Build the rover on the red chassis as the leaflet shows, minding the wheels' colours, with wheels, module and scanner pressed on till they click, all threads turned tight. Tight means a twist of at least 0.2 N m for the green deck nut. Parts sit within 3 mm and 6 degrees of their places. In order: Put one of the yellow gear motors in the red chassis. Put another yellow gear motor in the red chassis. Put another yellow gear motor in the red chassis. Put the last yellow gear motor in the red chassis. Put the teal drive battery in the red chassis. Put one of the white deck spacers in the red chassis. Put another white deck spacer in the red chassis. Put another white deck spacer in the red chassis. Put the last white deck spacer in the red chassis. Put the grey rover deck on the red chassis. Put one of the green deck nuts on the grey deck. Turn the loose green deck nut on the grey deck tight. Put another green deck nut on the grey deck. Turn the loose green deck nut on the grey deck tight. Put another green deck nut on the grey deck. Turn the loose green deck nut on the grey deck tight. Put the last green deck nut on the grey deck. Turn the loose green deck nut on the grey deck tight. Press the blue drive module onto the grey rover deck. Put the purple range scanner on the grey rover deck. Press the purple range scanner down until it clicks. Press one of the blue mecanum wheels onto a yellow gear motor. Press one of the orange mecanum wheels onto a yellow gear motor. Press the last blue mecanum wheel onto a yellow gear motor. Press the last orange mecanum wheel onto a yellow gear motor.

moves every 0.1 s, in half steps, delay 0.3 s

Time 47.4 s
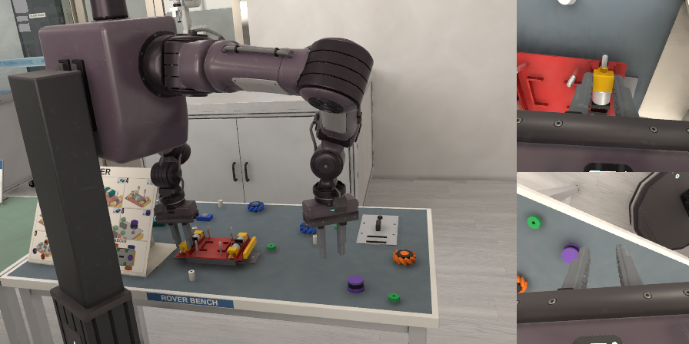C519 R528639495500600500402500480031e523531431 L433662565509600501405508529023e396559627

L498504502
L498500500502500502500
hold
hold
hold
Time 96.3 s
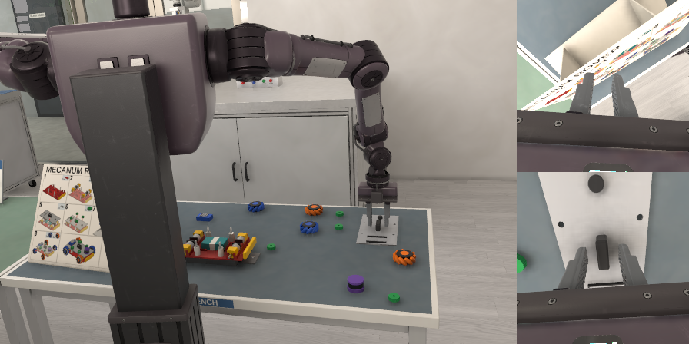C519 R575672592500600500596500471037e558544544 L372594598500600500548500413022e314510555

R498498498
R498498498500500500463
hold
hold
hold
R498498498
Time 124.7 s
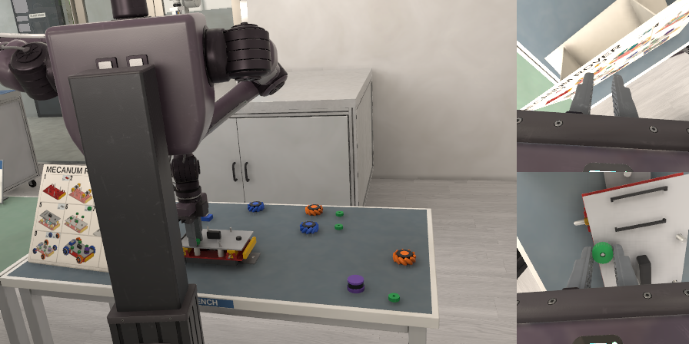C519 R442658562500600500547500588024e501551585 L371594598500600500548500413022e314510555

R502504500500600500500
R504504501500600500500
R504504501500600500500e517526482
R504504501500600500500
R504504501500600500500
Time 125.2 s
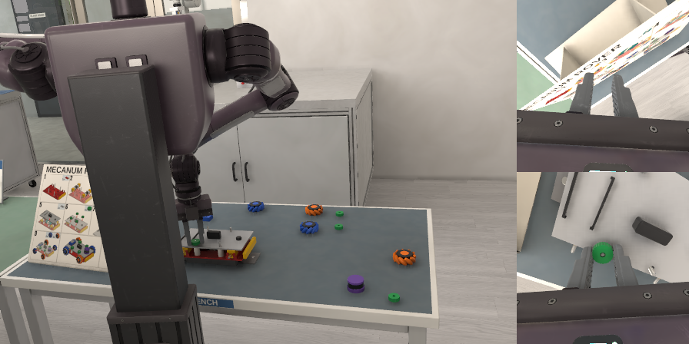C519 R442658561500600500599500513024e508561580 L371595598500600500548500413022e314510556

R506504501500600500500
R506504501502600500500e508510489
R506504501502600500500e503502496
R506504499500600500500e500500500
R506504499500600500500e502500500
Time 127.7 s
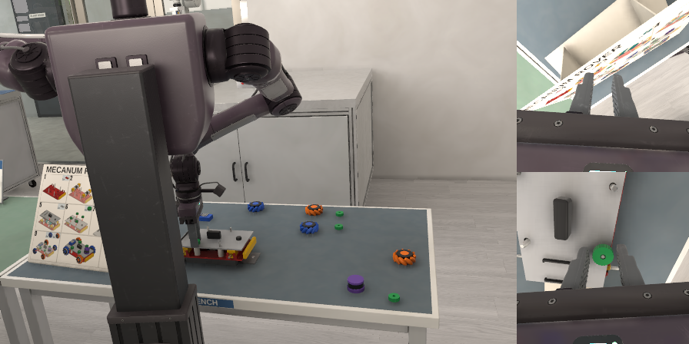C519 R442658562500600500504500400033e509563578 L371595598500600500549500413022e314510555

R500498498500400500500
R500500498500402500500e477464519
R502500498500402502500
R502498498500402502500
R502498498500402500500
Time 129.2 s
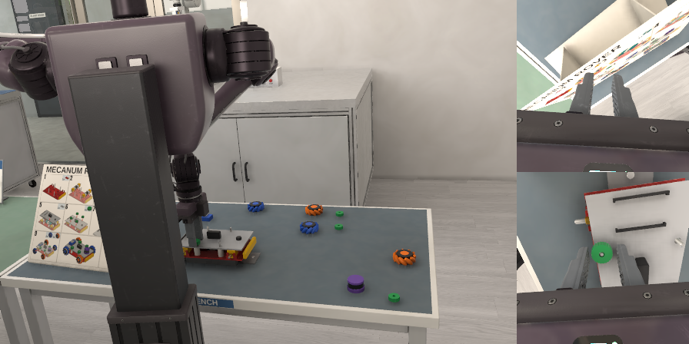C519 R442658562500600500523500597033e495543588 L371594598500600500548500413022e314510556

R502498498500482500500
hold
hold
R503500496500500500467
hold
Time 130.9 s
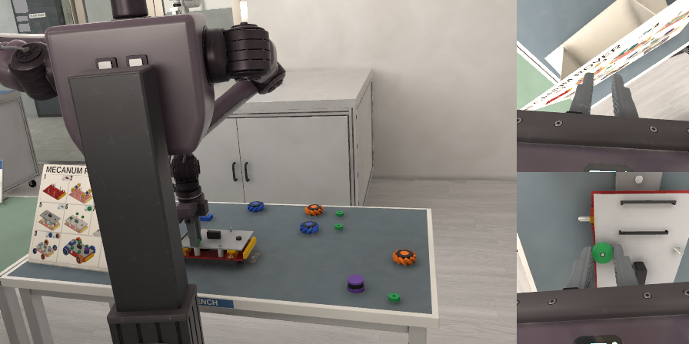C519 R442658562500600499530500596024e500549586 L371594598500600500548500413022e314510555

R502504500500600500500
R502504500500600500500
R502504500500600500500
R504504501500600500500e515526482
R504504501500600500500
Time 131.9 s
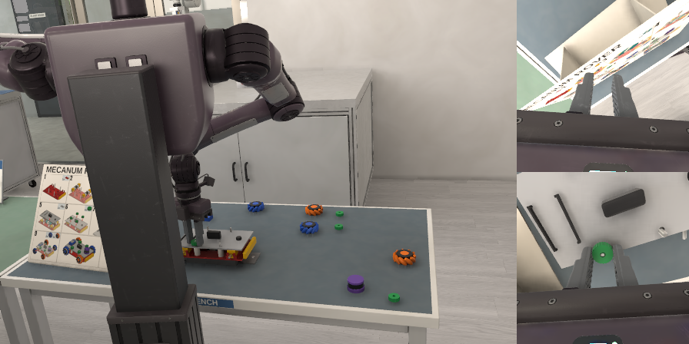C519 R441658561500600500580500441024e511567576 L371595598500600500549500413022e314510556

R506504499500598500500e500500498
R506504499500598498500e497496504
R506504499500600498500e498502500
R506504499500600498500e498498502
R507504497500592498500e500502500
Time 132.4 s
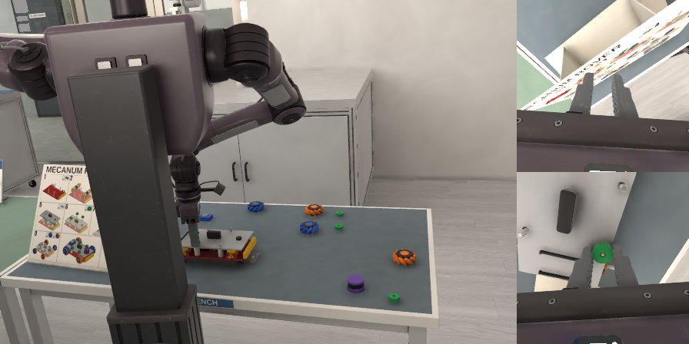C519 R441658562499600500498500400024e512569574 L371595598500600500548500413022e314510556

R507504497500556498500
hold
hold
R507504497500500500500
hold
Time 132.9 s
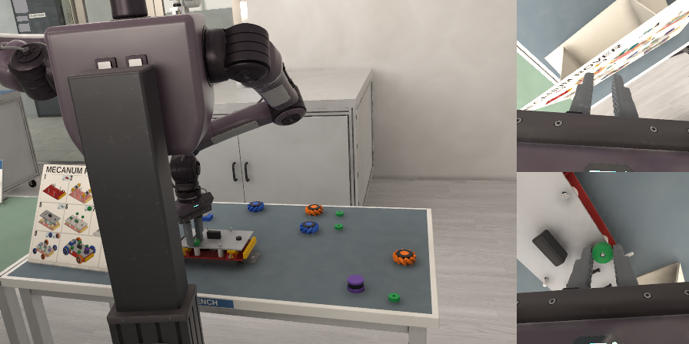C519 R441658562500600500432500427024e512569574 L371595598500600500548500413022e314510556

hold
R507504497500500500510
R507504497500500498509
hold
hold
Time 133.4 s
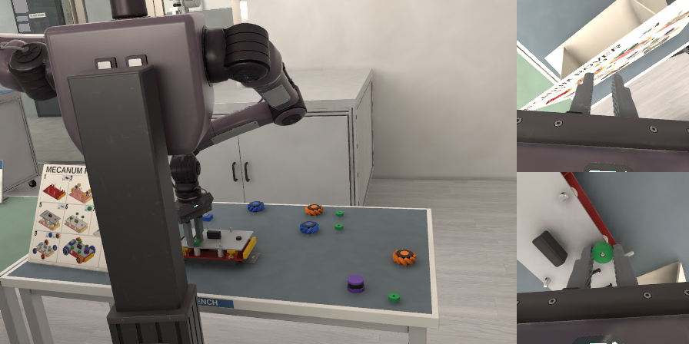C519 R441658562499600500431500427024e512569574 L371594598500600500548500413022e314510556

hold
R502500498500498500500
R500498498500492500500
R500498498500458500500
R500498498500420500500
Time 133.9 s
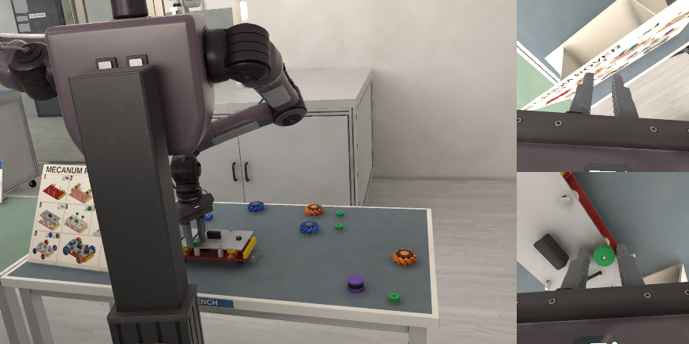C519 R442659562500600500431500427033e512569574 L371594598500600500548500413022e314510556

R500496498500404500500e488468525
R500496498500400500500
R502496498500402500500
R502496498500402500500e487468520
R502498498500402500500
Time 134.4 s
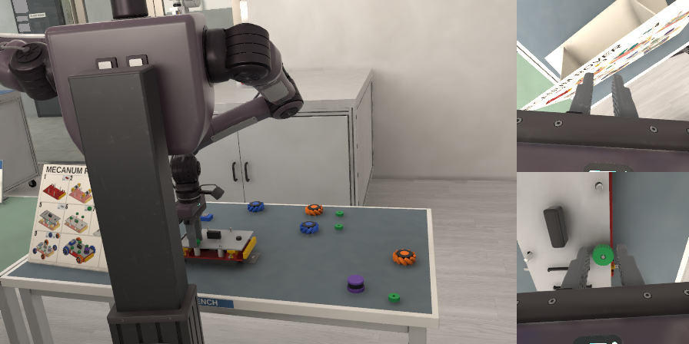C519 R442658562500600500485500401033e510565577 L371594598500600500548500413022e314510555

R502500498500400500500
R501498496500402500500e479464519
R500498498500402500500
R500500498500402500500
R502500498500402502500
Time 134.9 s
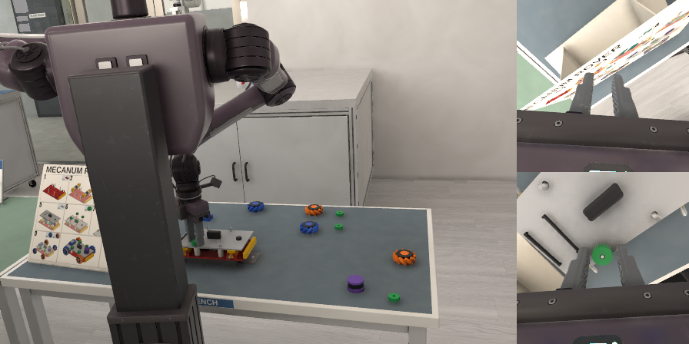C519 R442658562500600500572500431033e506557582 L371594598500600500548500413022e314510555

R502498498500400502500e474462514
R502498498500400500500
R500498498500402500500e479478507
R500498498500402500500e489486504
R502500498500402500500e498496502
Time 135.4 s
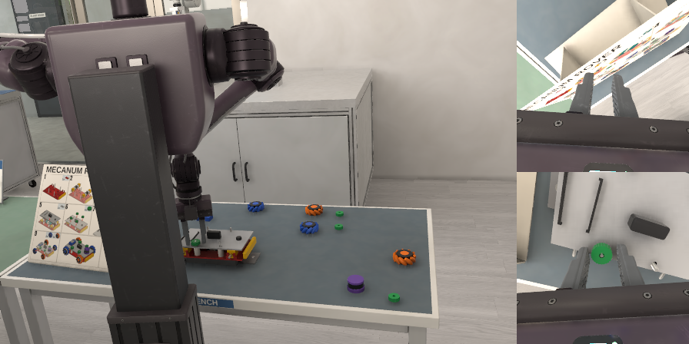C519 R442658562500600500598500519033e499547587 L371595598500600500548500413022e314510556

R502500498500402500500e498500500
R502500498500402500500e498500500
R502498498500400500500e500498500
R502498498500400500500e502498500
R500500498500408500500e504502501
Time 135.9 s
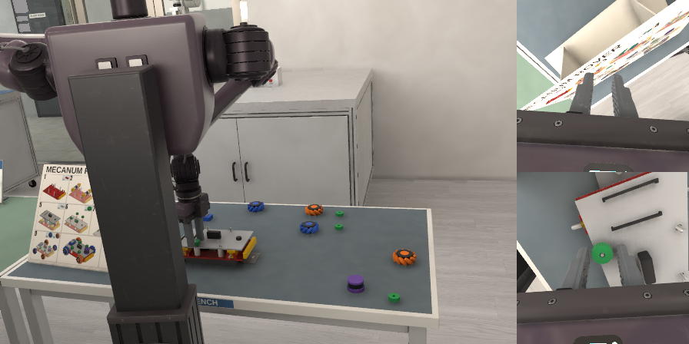C519 R442658562500600500542500591033e495544588 L371594598500600500548500413022e314510555

R500500498500444500500
R502498498
hold
hold
R502500498500500500467
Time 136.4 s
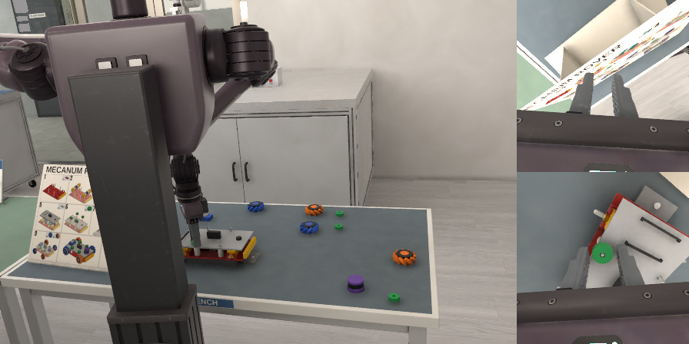C519 R442658562501600500470500595033e495544588 L371595598500600500548500413022e314510555

hold
hold
hold
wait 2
R500500498500506502500
R500500498500542502500
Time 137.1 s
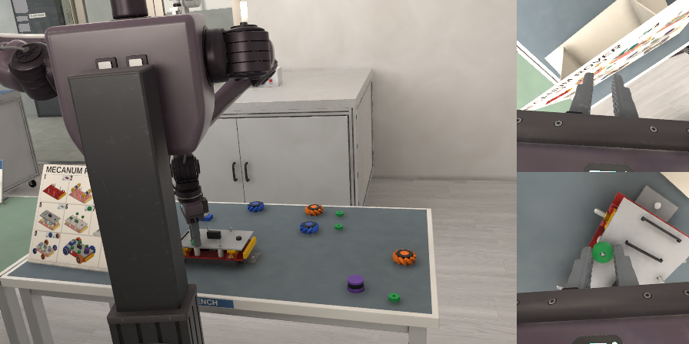C519 R442658562501600500470500595024e495543588 L371594598500600500548500413022e314510555

R500500498500580500500
R500502498500596500500
R500504498500600500500
R500504498500600500500
R500504500500598500500
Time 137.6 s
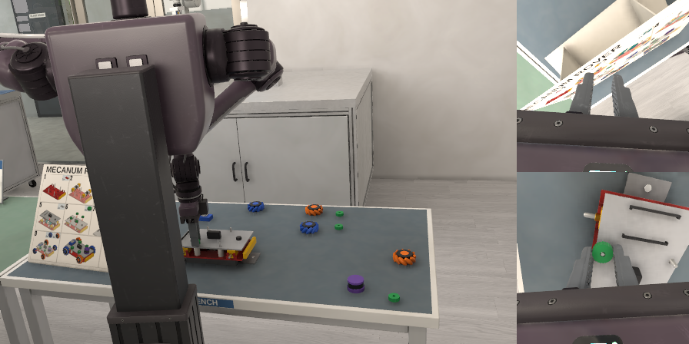C519 R442658562500600500511500599024e498547587 L371594598500600500548500413022e314510555

R502506500500598500500
R502506500500600500500
R502506500500598500500
R502504500502598500500
R504504501502600500500
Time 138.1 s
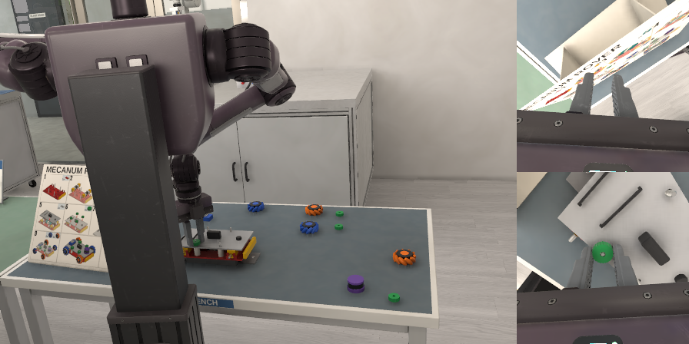C519 R442658561500600499588500548024e506557582 L371594598500600500548500413022e314510555

R504504501500600500500
R504504501500600500500e511524481
R504504501500600500500
R506504501500598500500e503508492
R506504501500598500500e501504496
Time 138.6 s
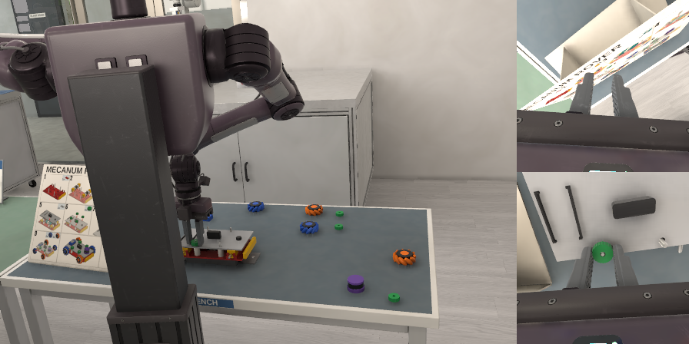C519 R441658561500600500590500456024e511566576 L371595598500600500549500413022e314510556

R506504501500600498500e498500500
R506504499500600498500e500504498
R506504499500598498500e498500502
R506504499500598498500e497498504
R506504499500600498500e497496504
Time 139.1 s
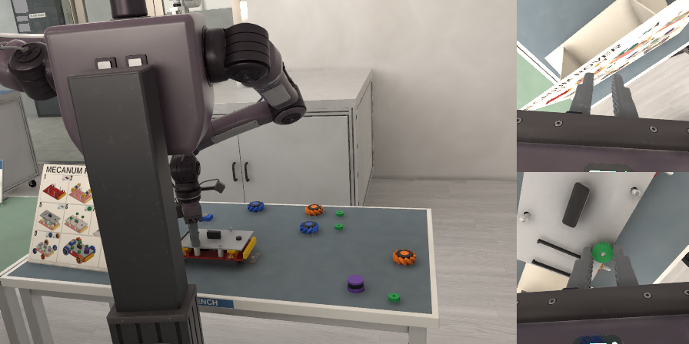C519 R441658562499600500516500401024e512569574 L371594598500600500548500413022e314510556

R507504497500594500500
R507504497500558500500
R505504497500522498500e498504500
R504504499
hold
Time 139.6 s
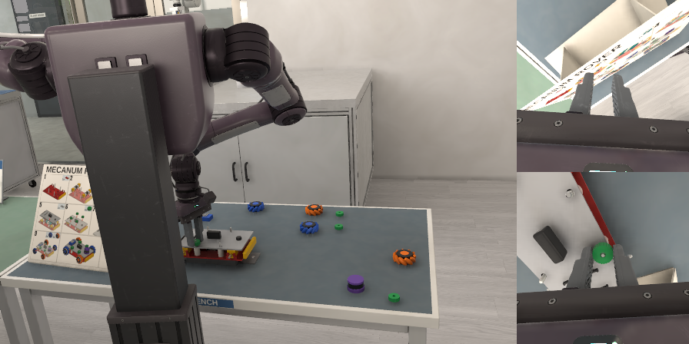C519 R442658562499600500435500424024e512569574 L371594598500600500548500413022e314510556

R504504499500502500522
hold
hold
hold
hold
hold
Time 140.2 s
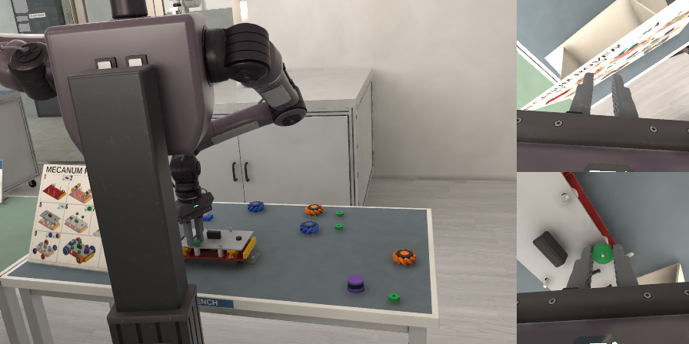C519 R442658562500600500432500427024e512569573 L371594598500600500548500413022e314510556

hold
hold
R501492496
R502454498e494458529
R512420504500494500500e492414551
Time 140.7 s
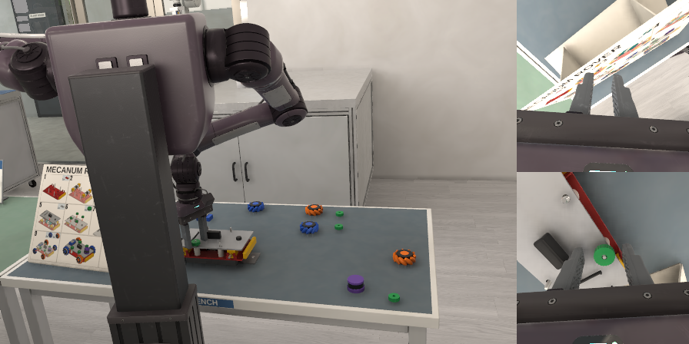C519 R442659562500600500432500427046e512570573 L371594598500600500548500413022e314510556

R545434513500472498500e520398543
R576466521500450500500e559416511
R593492528500438500500e585442484
R599508531500434500500e594464464
R599514531500434500500e590472453
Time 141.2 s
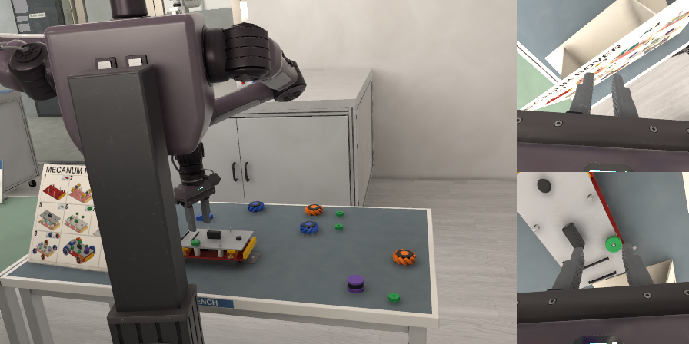C519 R448646564500600501443501418046e513555581 L371595598500600500549500413022e314510555

R599514531500432500500
R596514533500432500500
R596514533500432500500
R596514533500432500500
R597514531500432500500e544488446
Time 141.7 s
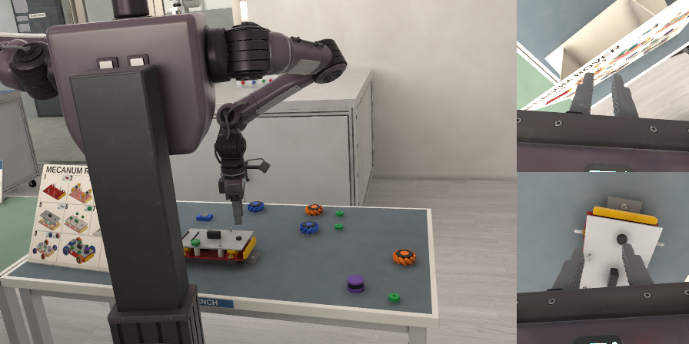C519 R475648573500600500503500400046e538543571 L372594598500600500548500413022e314510555

R597514531500432500500e543496444
R599514531502432500500e537498445
R599512531502432498500e527496455
R597512531500432498500e517496470
R594514532500432500500e514502472
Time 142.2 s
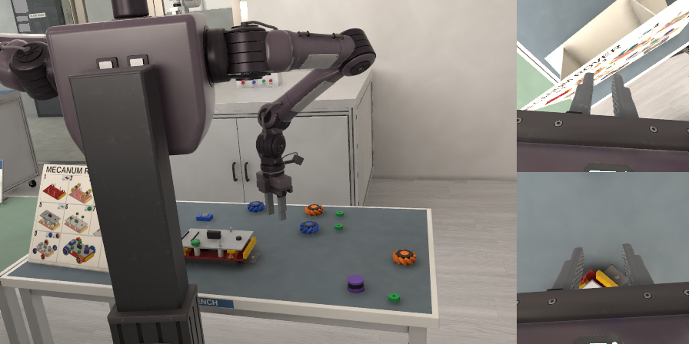C519 R502653583499600500563500422046e553537555 L371595598500600500548500413022e314510555

R594514532500432500500
R595514530500432500500
R594514532502434500500e500506498
R583530527502442500500
R568542520500452500500
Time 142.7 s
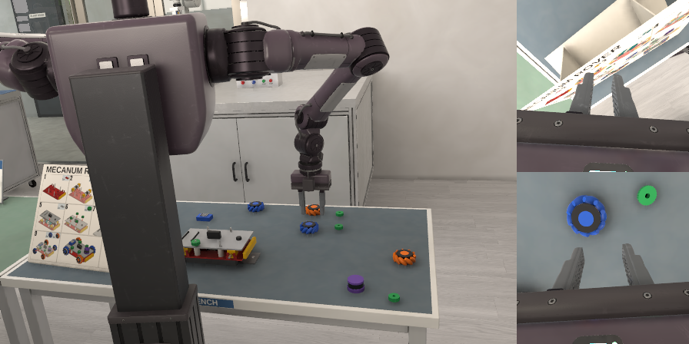C519 R529657592500600499597500476046e559537546 L372594598500600500548500413022e314510555

R539528512500472498500
R510508503502490498500
hold
hold
hold
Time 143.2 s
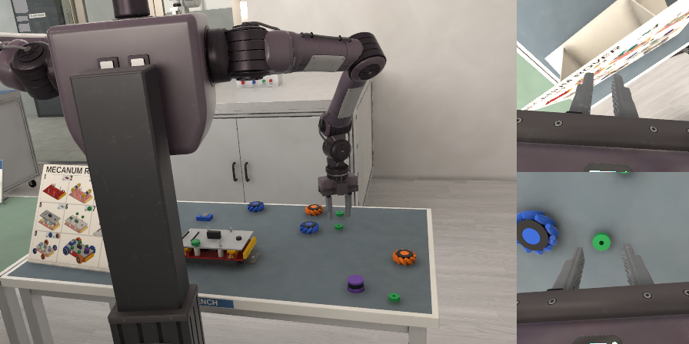C519 R547664598500600500598500517046e557539548 L372594598500600500548500413022e314510555

hold
R498498500
R496498499
R496498499
hold
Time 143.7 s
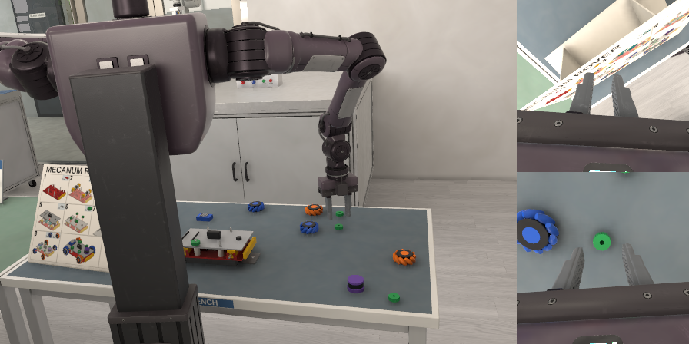C519 R547664598500600500598500518046e557539548 L372594598500600500548500413022e314510555

R498498498
hold
R498510498
R498530498
R498538498
R500534498
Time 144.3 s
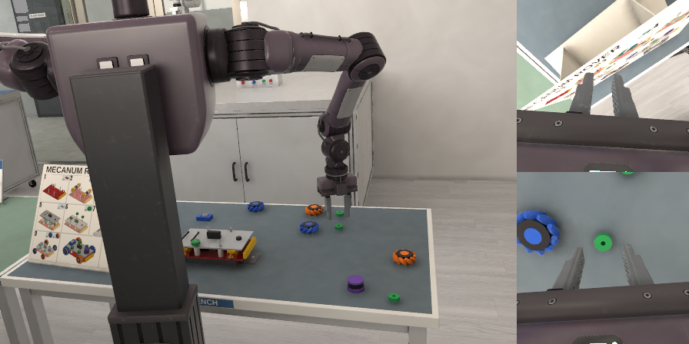C519 R546664598500600500598500518046e557539548 L372594598500600500548500413022e314510555

R500522498
R500508498
hold
hold
hold
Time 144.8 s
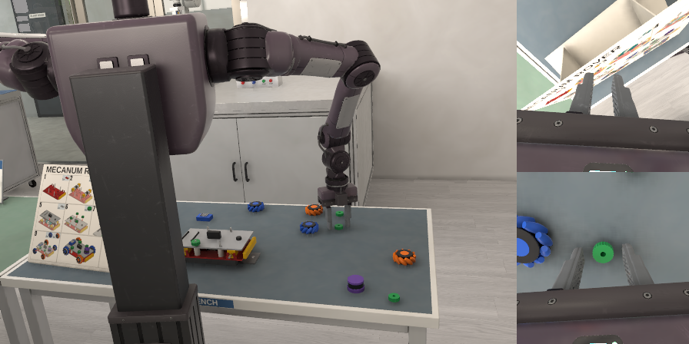C519 R547673598500600500598500518046e554544551 L372594598500600500548500413022e314510555

R498498498500500500460
R498498498500500500460
R498498498500500500460
R500498498500500500460
R500498498500500500471
hold
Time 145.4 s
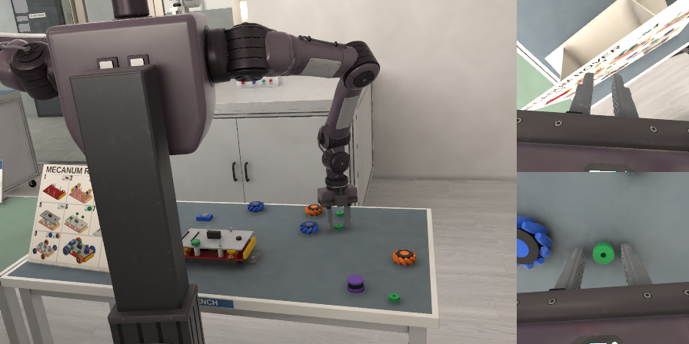C519 R546673598500600500598500518036e554544551 L372594598500600500548500413022e314510555

R492476497
R481434495500496500500
R456422493500488500500e520470473
R423444486500480500500
R401466483500474500500
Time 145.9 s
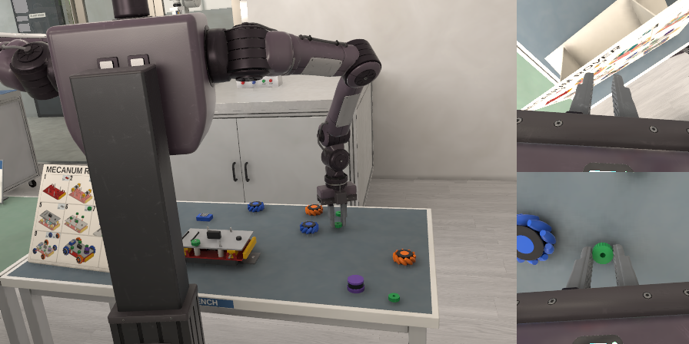C519 R545669598500600500598500518025e555543551 L372594598500600500548500413022e314510555

R395476486500472500500
R393480484498472500500
R395480482500474500500
R395480482500474500500
R395478482500472500500e464504553
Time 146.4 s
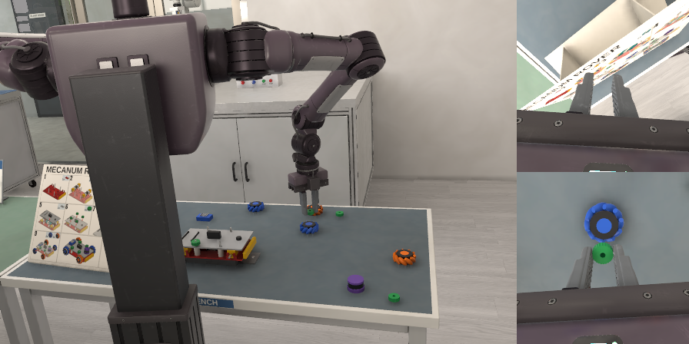C519 R522657595500600500592500539025e557539548 L372594598500600500549500413022e314510555

R395478482500472500500e457500560
R395480484500472502500e451504559
R395480484498472502500e445510558
R395480482500474500500
R395480482500474500500
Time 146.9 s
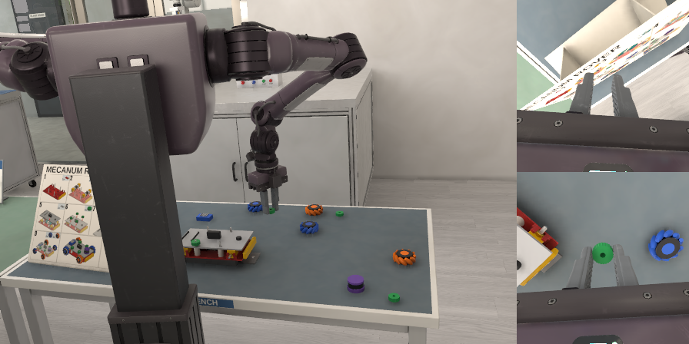C519 R493651590500600500578500562025e549539561 L371594598500600500548500413022e314510555

R395478482500472500500
R397480483500472500500
R397482483500472500500
R418504484500478500500
R455540491500488502500
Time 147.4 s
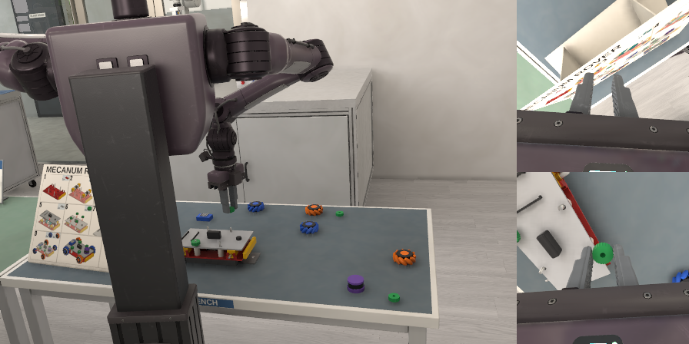C519 R463646586500600500559500581025e531542577 L371594598500600500548500413022e314510555

R486548496
R500524498
R504504499502500500500
hold
hold
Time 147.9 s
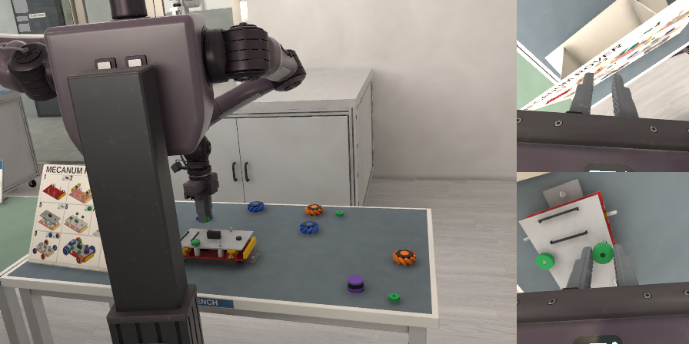C519 R448652584500600499548501588025e514548583 L371595598500600500549500413022e314510555

hold
hold
hold
hold
R507506497
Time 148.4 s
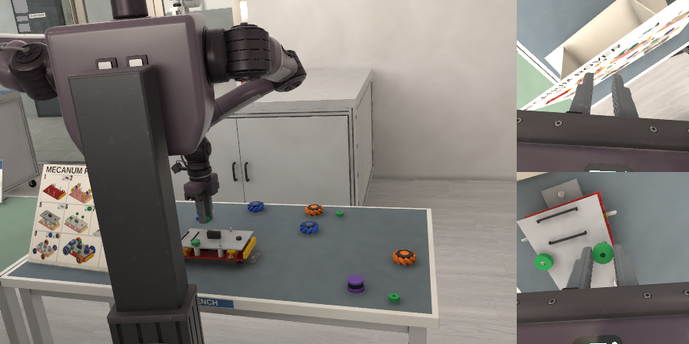C519 R448652584500600500548500588025e514548583 L371595598500600500548500413022e314510555

R509514495
R505512497
R502506498500496500500
R502506500500470500500e491488507
R502506500500442500500
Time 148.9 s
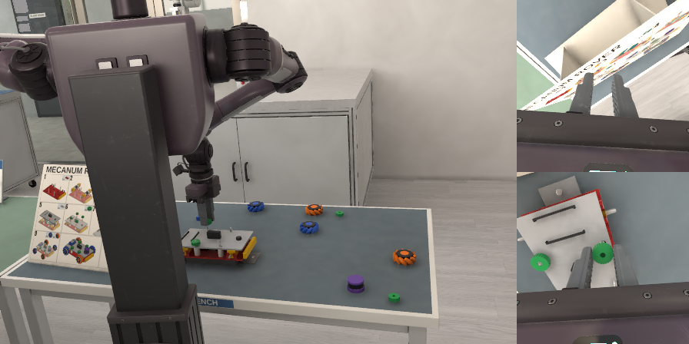C519 R449654584500600500548500588025e514549583 L371594598500600500548500413022e314510555

R502502500500432500500
R501502496500432500500
R501502494500430500500
R503502494500430500500
R505500497500432500500
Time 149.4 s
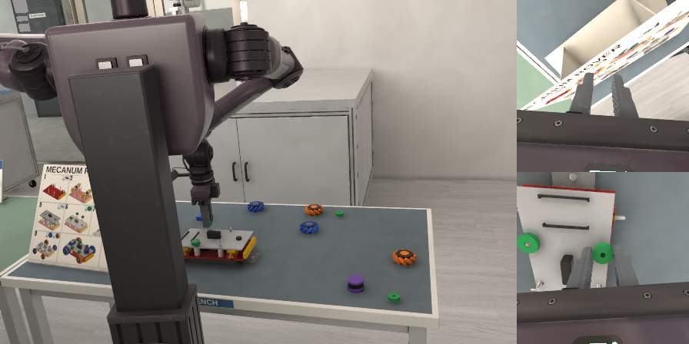C519 R449655584500600500506500600025e512546584 L371594598500600500548500413022e314510555

R505500497500432500500
R505502497500430500500
R504504499500434500500
R504504499498460498500
hold
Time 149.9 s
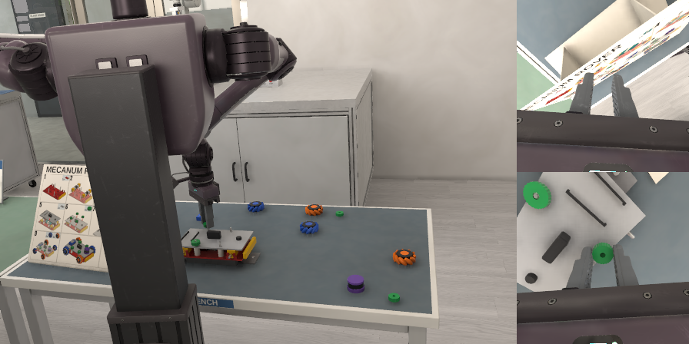C519 R448656584500600500443500582025e508541587 L371595598500600500549500413022e314510555

hold
hold
R505506497
R505512497500508500500
R505510497500544500500
R505504497500584500500
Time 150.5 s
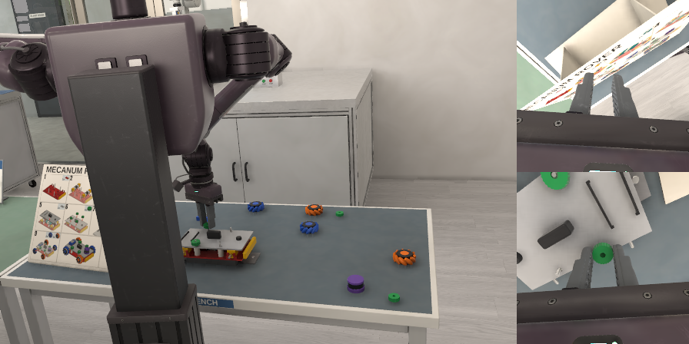C519 R448656584500600499424500566025e505538588 L371595598500600500548500413022e314510555

R505502497500602500500
R503504496500606498500
R503504496500606500500
R502504498500606500500
R504504499500606500500e512532486
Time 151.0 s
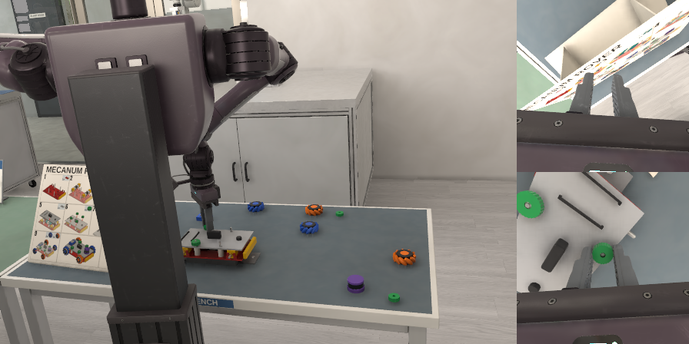C519 R448658584500600500467500595025e509544586 L371595598500600500548500413022e314510555

R504504499500606500500
R504504499500608500500
R504504499500608500500
R504504499500606500500
R504504499500606500500
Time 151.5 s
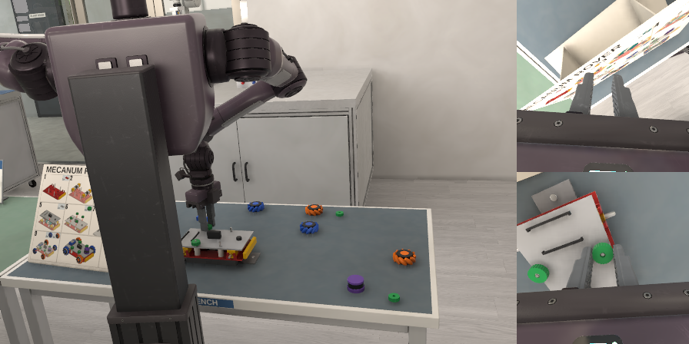C519 R448658584500600500562500579025e514553581 L371594598500600500548500413022e314510555

R504504499500606500500
R504504499500606500500
R504504499500608500500e505524482
R506504499500608500500
R506504499500606500500
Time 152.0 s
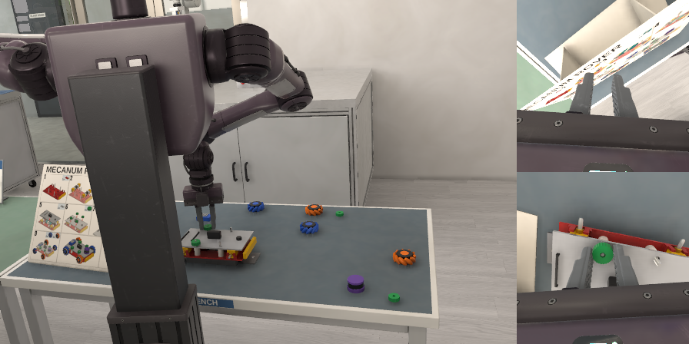C519 R448658584500600500600500491025e517562576 L371595598500600500549500413022e314510555

R506504499500606500500e501510494
R506504499500606500500e500500502
R506504499500606500500e500498502
R506504499500608500500e500502498
R506504499500606500500e500500500
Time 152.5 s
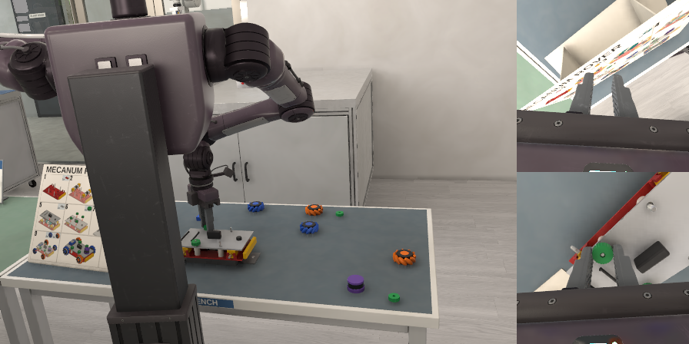C519 R448658584500600500546500411025e518567572 L371595598500600500549500413022e314510556

R507504497500606500500e500504498
R507502497500606500500e498502500
R507502497500606500500e498504498
R507502497500600500500e498500500
R507502497500562500500
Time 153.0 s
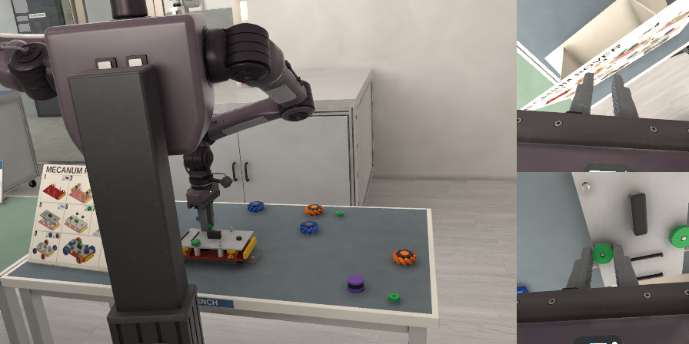C519 R448658584500600500450500414025e518567573 L371595598500600500548500413022e314510556

R505502497500522500500
hold
hold
R505502497500502500510
R505502497500502500508
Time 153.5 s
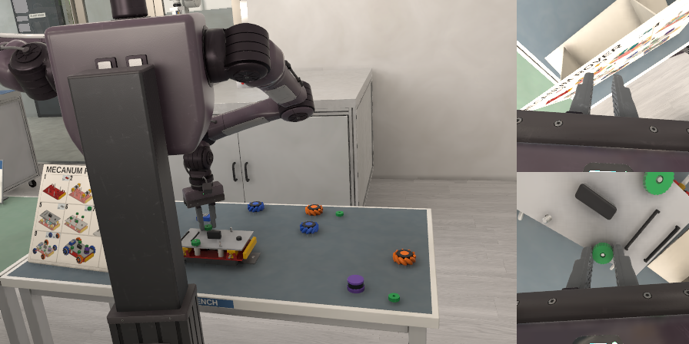C519 R448658584500600500407500463025e518567573 L371594598500600500548500413022e314510555

hold
hold
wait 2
R502500498500494500500
R502498498500456500500
R500498498500418500500e493474519
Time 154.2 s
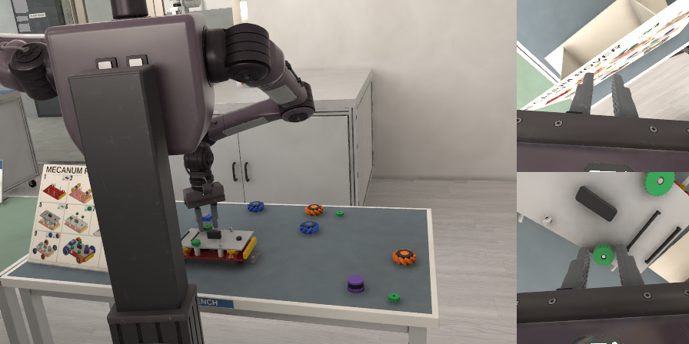C519 R449658584500600500407500464033e518567572 L371595598500600500548500413022e314510555

R500498498500402500500
R500496500500396500500
R502498498500396500500
R502498498500398500500e491470519
R503498496500398500500
